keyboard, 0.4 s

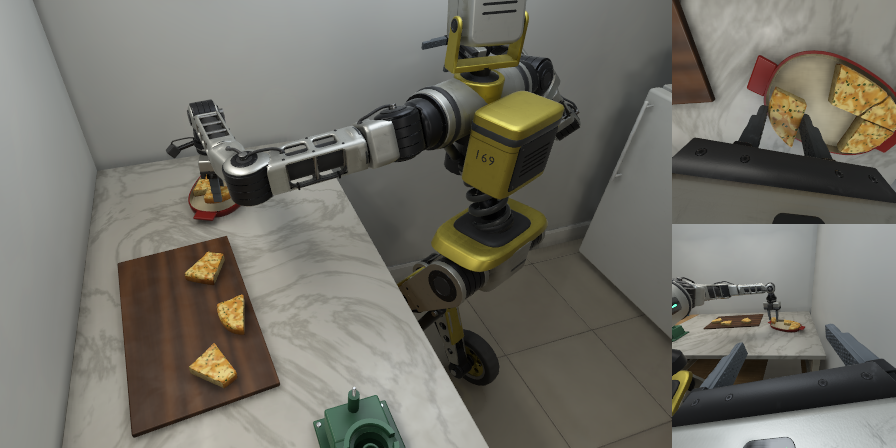R 277 472 1296, -93 7 -37, -37 -17 91, 110. L -295 699 979, 0 100 0, -10 0 100, 45. Base. Camera 760, 0 64 77, 100 0 0

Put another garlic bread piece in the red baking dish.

L> f13 k1 q1 x1
